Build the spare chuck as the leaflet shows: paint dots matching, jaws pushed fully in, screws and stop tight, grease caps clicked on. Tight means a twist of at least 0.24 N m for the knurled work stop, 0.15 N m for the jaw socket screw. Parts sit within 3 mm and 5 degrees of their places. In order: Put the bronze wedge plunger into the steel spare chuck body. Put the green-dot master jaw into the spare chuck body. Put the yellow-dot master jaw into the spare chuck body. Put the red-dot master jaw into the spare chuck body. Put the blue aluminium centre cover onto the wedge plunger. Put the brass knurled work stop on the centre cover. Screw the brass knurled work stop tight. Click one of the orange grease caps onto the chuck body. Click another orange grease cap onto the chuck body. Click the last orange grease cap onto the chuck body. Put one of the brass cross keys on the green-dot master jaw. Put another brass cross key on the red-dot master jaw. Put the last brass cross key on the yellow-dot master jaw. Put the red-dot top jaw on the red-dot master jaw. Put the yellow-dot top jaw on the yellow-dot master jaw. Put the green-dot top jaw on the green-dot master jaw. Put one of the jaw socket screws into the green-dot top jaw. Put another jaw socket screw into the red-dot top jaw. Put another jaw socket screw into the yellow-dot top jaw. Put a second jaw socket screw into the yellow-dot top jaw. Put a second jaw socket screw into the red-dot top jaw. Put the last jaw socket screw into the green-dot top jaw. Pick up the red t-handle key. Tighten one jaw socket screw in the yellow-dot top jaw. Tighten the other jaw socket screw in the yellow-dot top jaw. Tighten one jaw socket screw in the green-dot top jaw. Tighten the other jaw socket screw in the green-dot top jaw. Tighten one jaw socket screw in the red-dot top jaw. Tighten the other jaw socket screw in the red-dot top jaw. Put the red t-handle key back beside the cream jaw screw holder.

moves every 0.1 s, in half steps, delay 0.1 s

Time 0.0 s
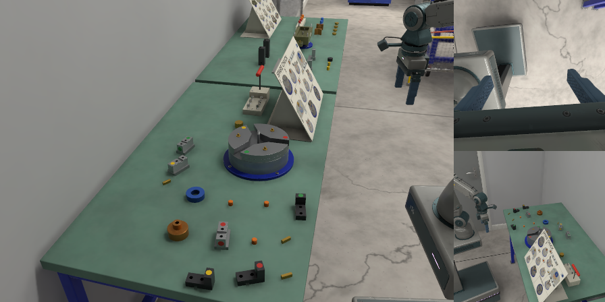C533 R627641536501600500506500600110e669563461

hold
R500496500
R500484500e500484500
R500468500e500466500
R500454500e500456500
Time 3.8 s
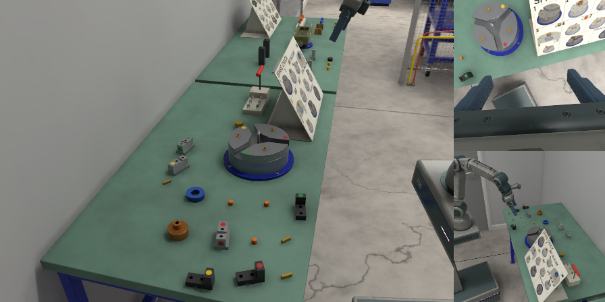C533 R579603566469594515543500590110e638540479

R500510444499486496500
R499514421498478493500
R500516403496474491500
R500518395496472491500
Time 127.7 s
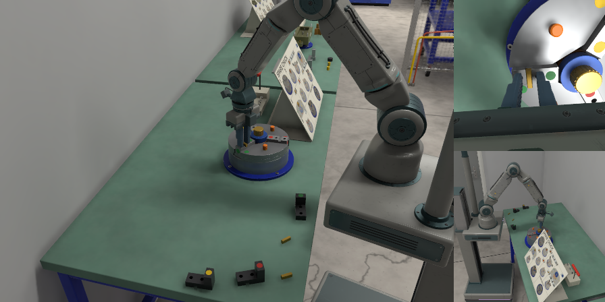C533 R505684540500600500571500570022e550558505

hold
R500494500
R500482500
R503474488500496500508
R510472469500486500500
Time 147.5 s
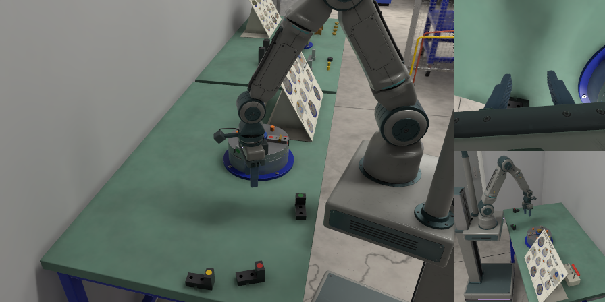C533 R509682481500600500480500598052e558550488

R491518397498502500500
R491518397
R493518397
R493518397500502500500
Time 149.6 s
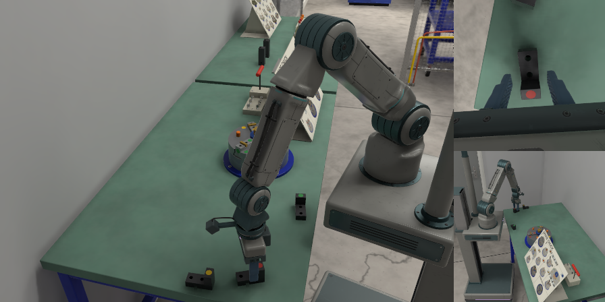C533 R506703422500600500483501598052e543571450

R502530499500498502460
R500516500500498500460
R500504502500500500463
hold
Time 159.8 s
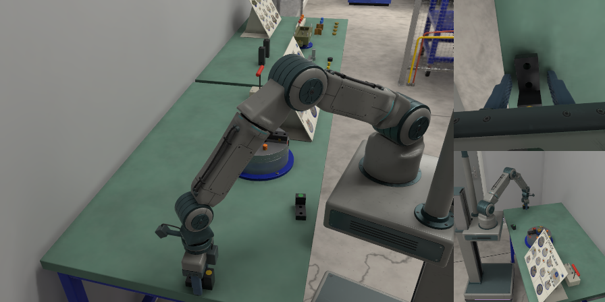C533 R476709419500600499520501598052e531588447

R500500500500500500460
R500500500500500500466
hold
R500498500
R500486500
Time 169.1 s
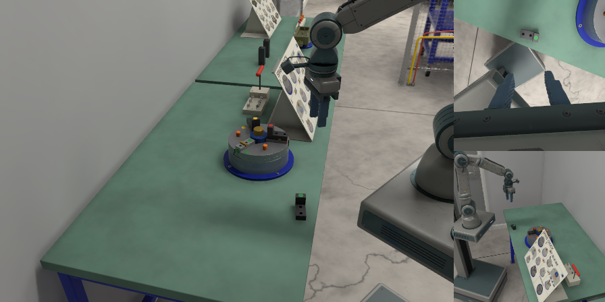C533 R555632484500600500483500599044e633538466

B450503434
B456503442
B463502452
B471502462
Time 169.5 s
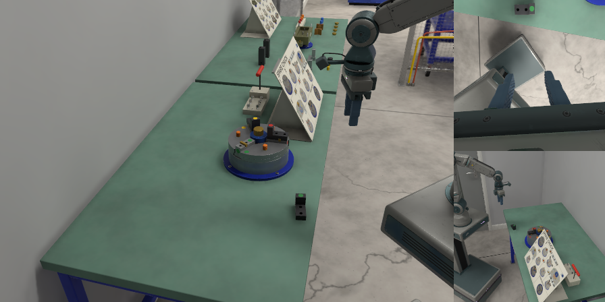C533 R577632483500600500506500600044e651538448

R498500501 B480501476
R498500500 B490501488
B500501495
R498502501 B510501489
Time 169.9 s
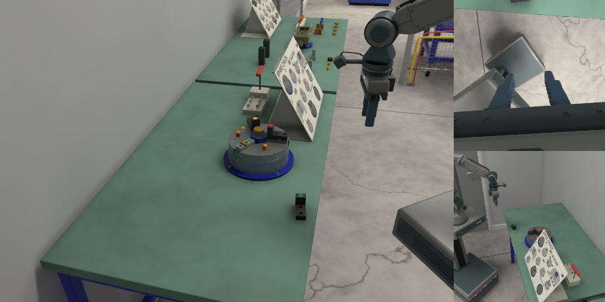C533 R583632482500600500512500599044e654538443

B520500477
B530500464
R501500504 B539499453
R501500504 B547498445
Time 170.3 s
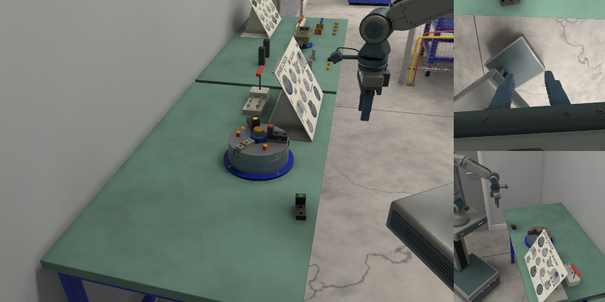C533 R583632496500600500518500598044e650538455

B553497437
B559496433
R501500502 B564495428
B567495426
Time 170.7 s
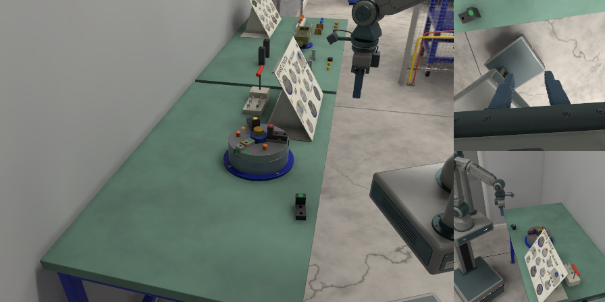C533 R588632527500600500533500594044e648538474

B568495425
B568494426
B567494427
B565495432
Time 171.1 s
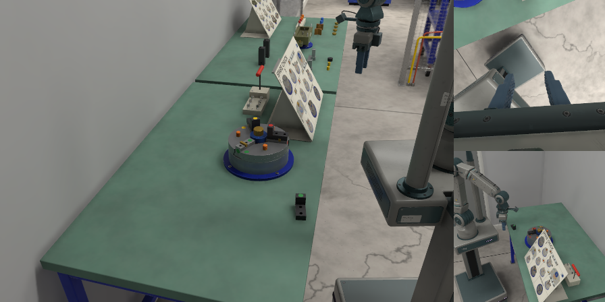C533 R604632570500600500554500584044e650538504

B561496439
B555496444
B547497450
B539497459
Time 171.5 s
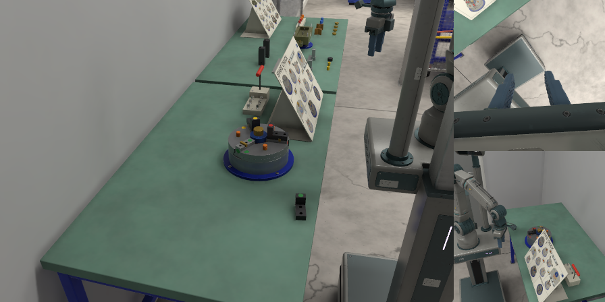C533 R625632605500600500569500572044e658538531

B531498469
B522498480
R499500498 B512499491
R497498495 B504499499
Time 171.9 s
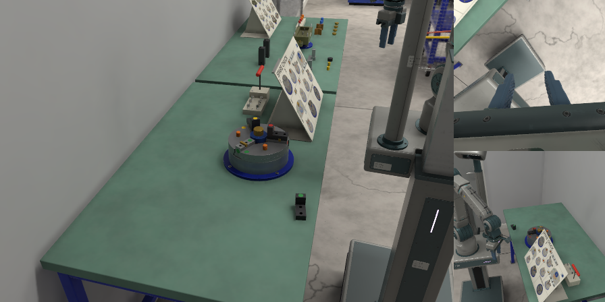C533 R640632622500600500577500564044e664538544

B502499506
B503499513
B506499522
B508499532
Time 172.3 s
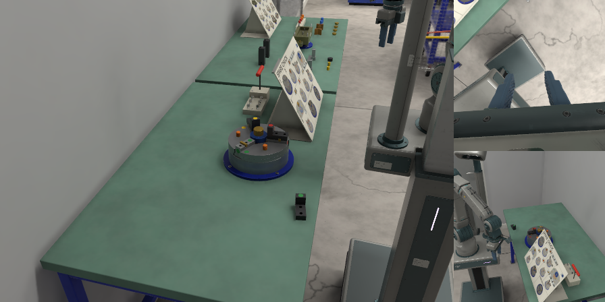C533 R638632622500600500575500566044e665538546

R498500500 B511499541
B513499549
B514499557
B516500565
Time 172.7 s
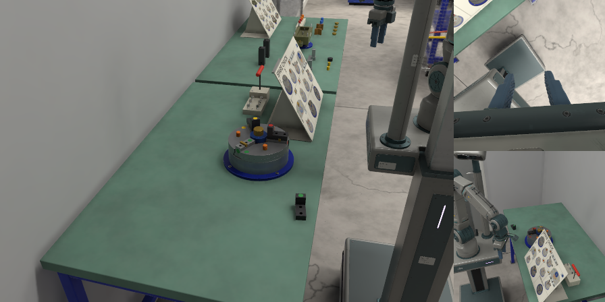C533 R628632624500600500567500574044e663538552

R499500498 B518500572
B519500578
B520501583
B521501587
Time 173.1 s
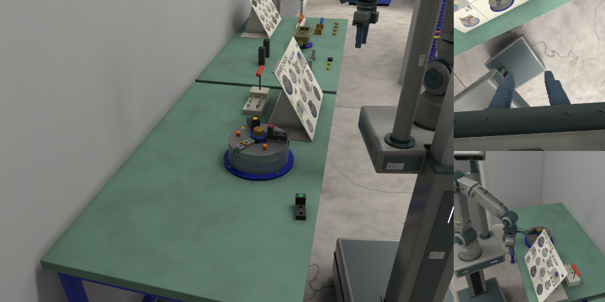C533 R612632622500600500551500586044e660538559

R498500500 B522501590
B522502592
B523502594
B523502592
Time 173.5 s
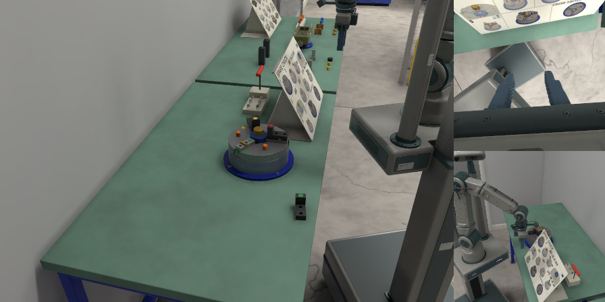C533 R592632616500600500528500596044e654538567

B522502590
B522502589
B522502586
B521502581
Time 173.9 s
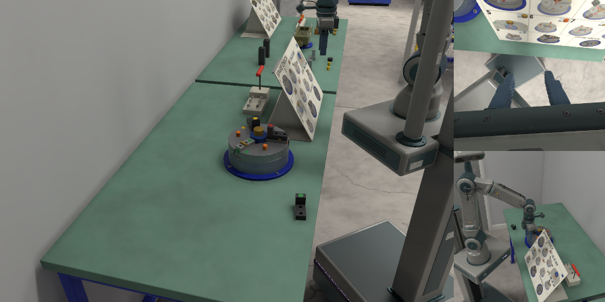C533 R576632607500600500507500600044e649538572

B519502577
B518502570
B516502564
R500500502 B515502556
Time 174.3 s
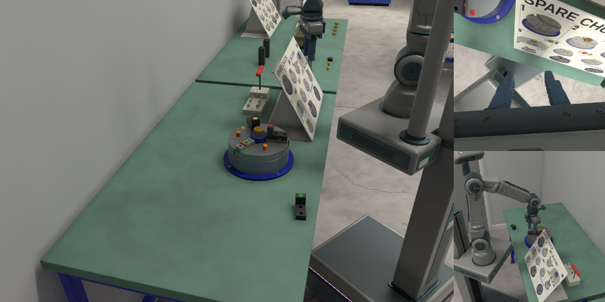C533 R563632594500600500485500599044e641538576

B513501548
R501500502 B511501539
B508501531
B506501523
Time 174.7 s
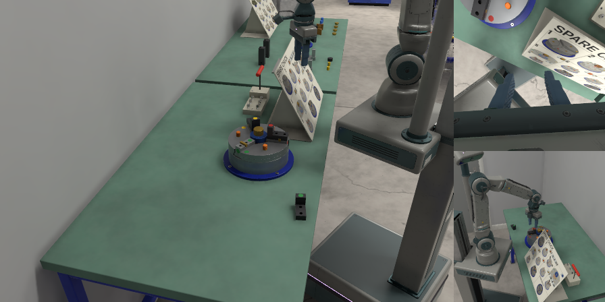C533 R555632584500600500469500595044e635538578

B504501514
hold
hold
hold
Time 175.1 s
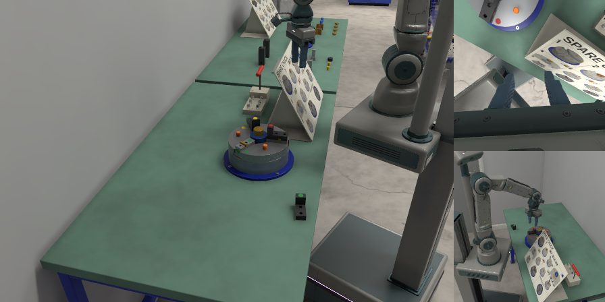C533 R554632581500600500466500594044e634538578

R499506489500496500508 B500500500
R498516477500492500500
R495530453500486500500
R494540434500478500500
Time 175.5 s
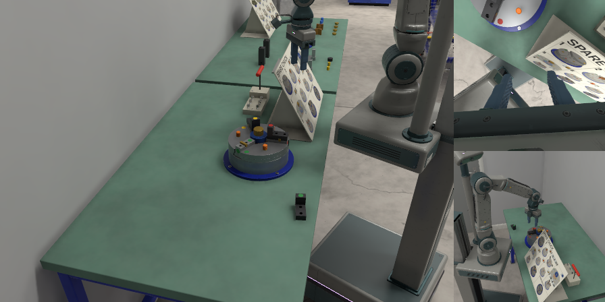C533 R553634579500600500463500593052e633538578

R492548419500472500500
R491554413500472500500
R492556411500470500500
R492556409500470502500
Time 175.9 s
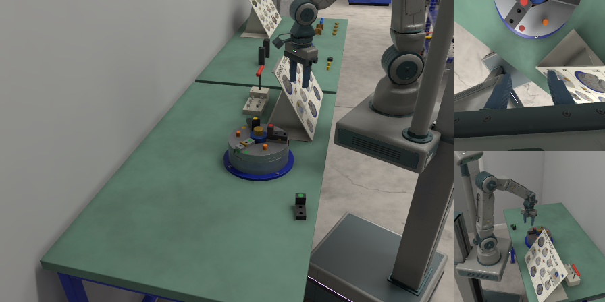C533 R552644562501600501446500584052e625539577

R492554409498470501500
R492554409498470500500
R492556411500470500500
R492556411500470502500
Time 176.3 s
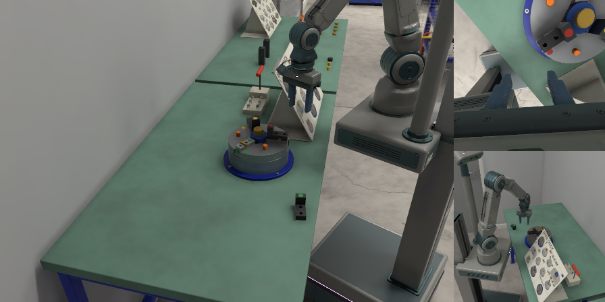C533 R551656542500600500428500570052e611542573

R492554409498472501500
R492554411498472500500
R490556411500470500500
R490556409500470502500
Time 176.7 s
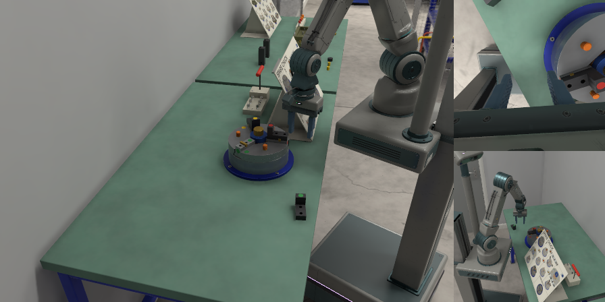C533 R549670520501600500413500550052e593551563

R492554409500470502500
R494554412500470500500
R492556411498470500500
R491556413498470501500
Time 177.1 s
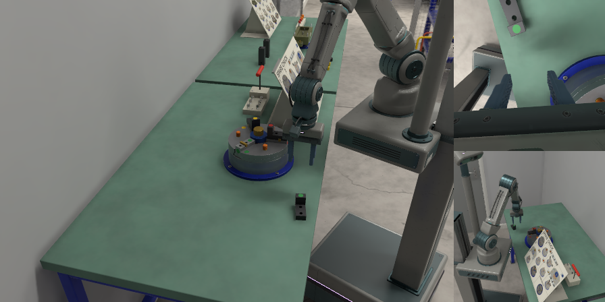C533 R548682500501600500404500529052e581563550

R493552420500474502500
R495548431500478502500
R496540460500486500500
R497530487
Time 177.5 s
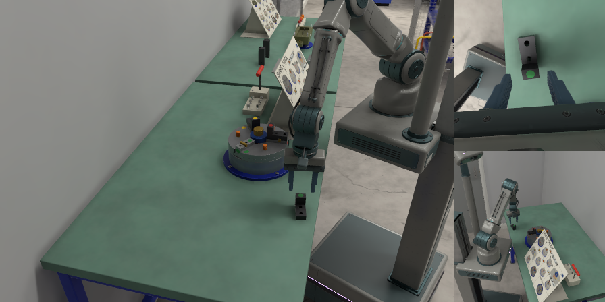C533 R547692485500600500401500512052e576572541

R498516500
R500504500498500501500
hold
hold
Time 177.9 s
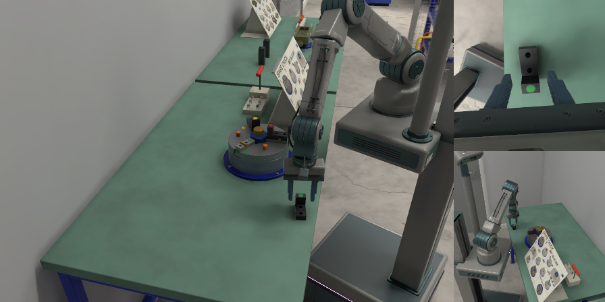C533 R546697483500600500400500509052e575575539

R500512502
R500526500
R500540500
R500546500
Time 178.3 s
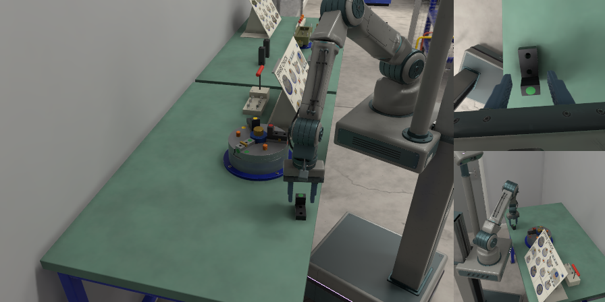C533 R546699483500600500400500510052e574577538

R500542500
R500530500
R502516500
hold
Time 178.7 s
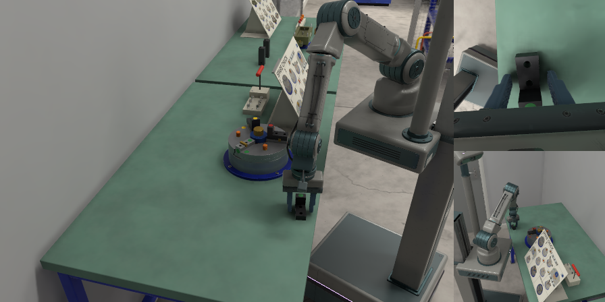C533 R546709483500600500400500509052e571583534

hold
R500498502500500500460
R500498502500500500460
R500500500500500500460
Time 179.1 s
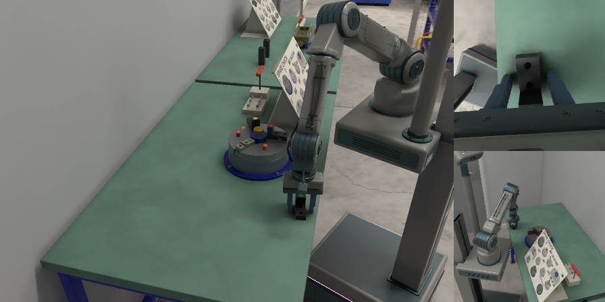C533 R546709483500600500400500509034e571582535

R500500500500500500490
R500498500500500500490
R500486500500500500490
R497472503
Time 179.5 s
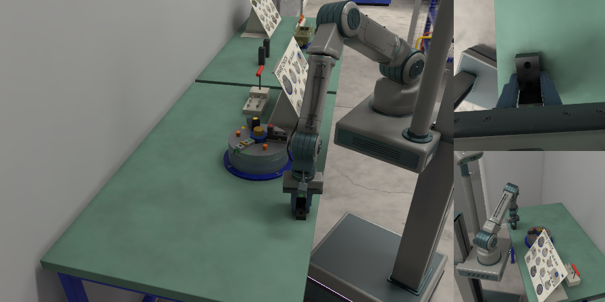C533 R546708483500600500400500509030e572582535

R486454521500508500500
R475442543500516500500
R461440564500520500500
R454444575500524500500
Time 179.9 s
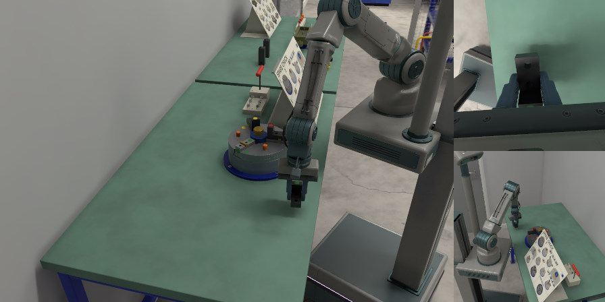C533 R542699489500600499401500517030e573577540

R451446580500528500500
R453446581500528500500
R450446582500526500500
R450448582502526500500
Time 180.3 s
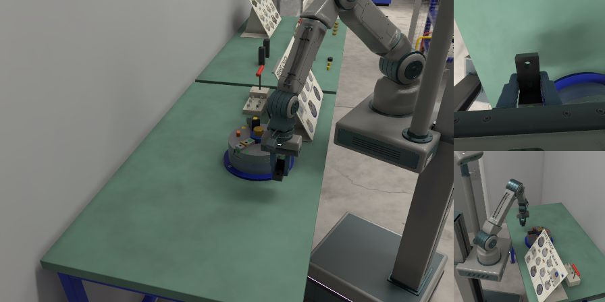C533 R530686509500600499408500539030e574567556

R448452582500528500500
R448458584500530500500
R447468588500530498500
R447478588500530500500
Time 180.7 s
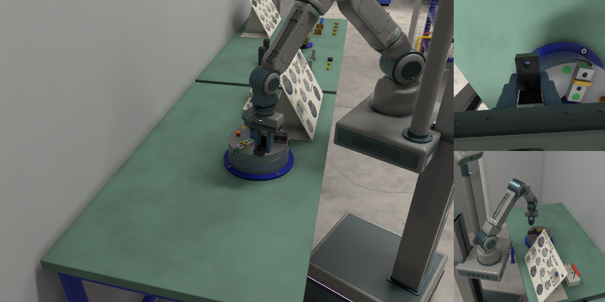C533 R518677527500600499419500558030e575564566

R448490584500528500500
R457498574502524500500
R474510547502514500500
R489518520500506500500
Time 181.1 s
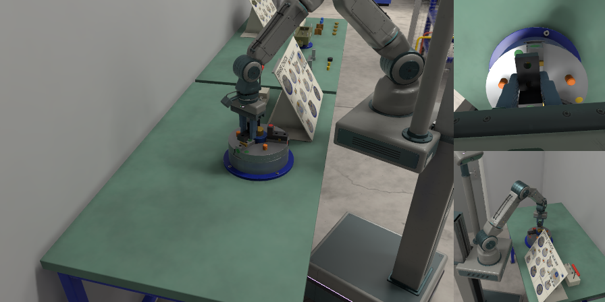C533 R509677541500600500429500571030e573565572

R497514503500502500500
R500504500
hold
hold
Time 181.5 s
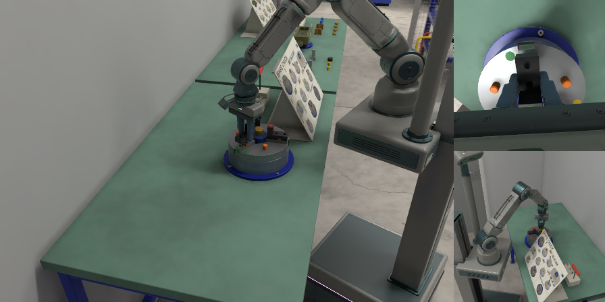C533 R508679542500600500430500572030e571567572

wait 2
R500502500
R500508500
R500512500
R500510498500500502500
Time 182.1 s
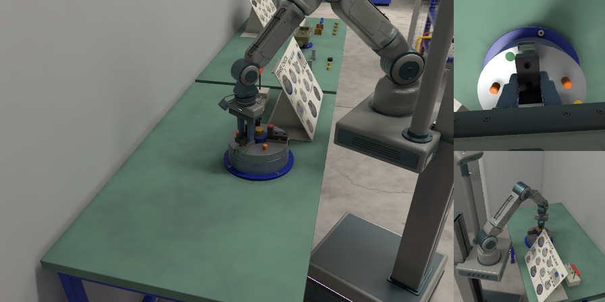C533 R508681542500600500430500572030e570567572

R502508500
R502506500
hold
hold
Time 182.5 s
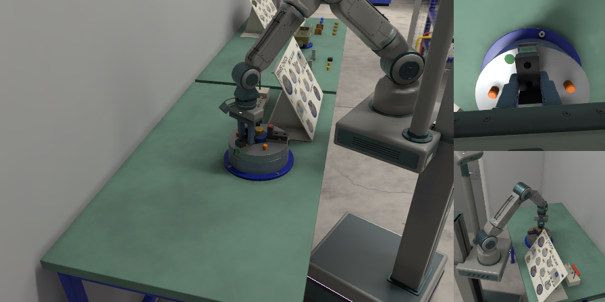C533 R508683542499600500430500572030e570568572

hold
hold
R500500502500500500514
hold
hold
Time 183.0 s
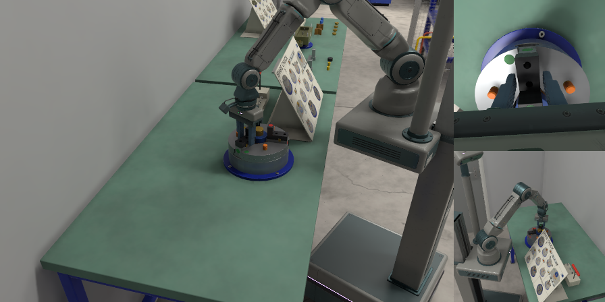C533 R508683542499600500430500572044e569568572

hold
R502498500
R502488500
R500474500
R500452500
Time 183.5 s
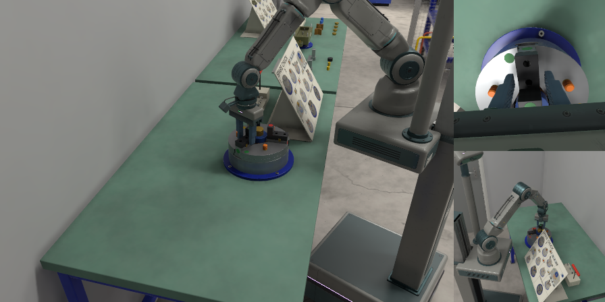C533 R508682542499600500430500572044e570568572

R501434502
R505430520500496498500
R510436544503492497500
R515454572505488495500
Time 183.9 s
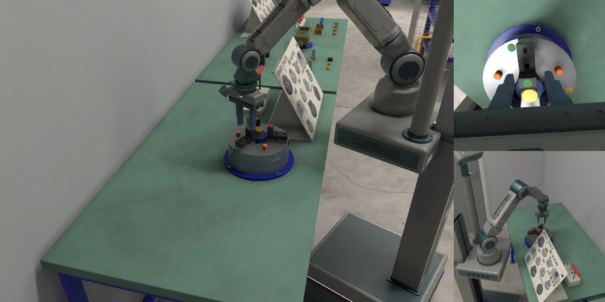C533 R508668545500600500429500570044e576562574

R520472592506484493500e527478532
R521482602506482493500
R521482604506482493500
R521482604507482496500
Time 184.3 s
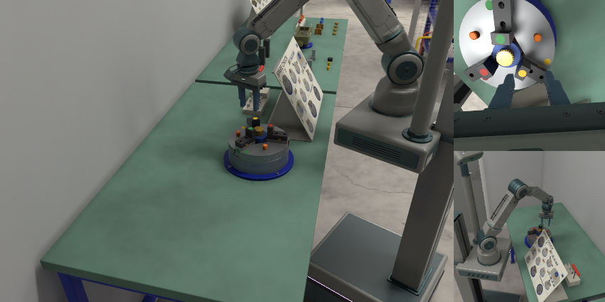C533 R512662565504600505421500561044e582557581

R520482602507480496484
R520484602508480494500
R519490604510482494500
R519502604509482496500
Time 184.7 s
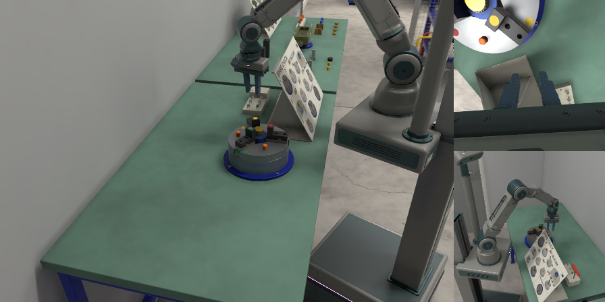C533 R516658588506599511413500549028e587554589

R520518600507482496500
R519534596507482496500
R518546593509484498500
R516552591509484498500
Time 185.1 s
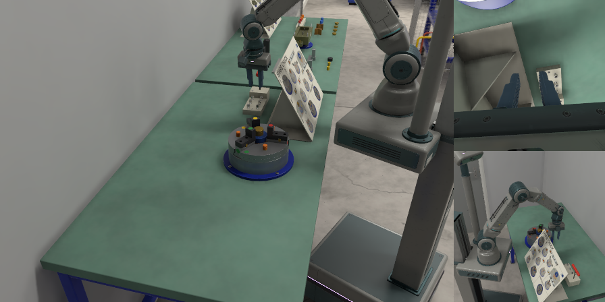C533 R520665612507598518406500535028e587555597

R517552589507484498500
R517552589507484498500
R517554589509484498500
R517554589509484498500
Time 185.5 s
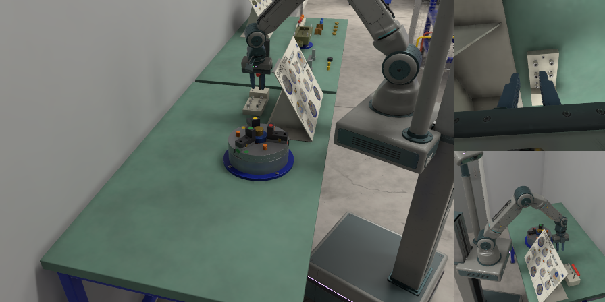C533 R523676632506597525403500524028e584560605

R517552589508484500500
R514548582506486500500
R514546576506488500500
R514542566504492499500
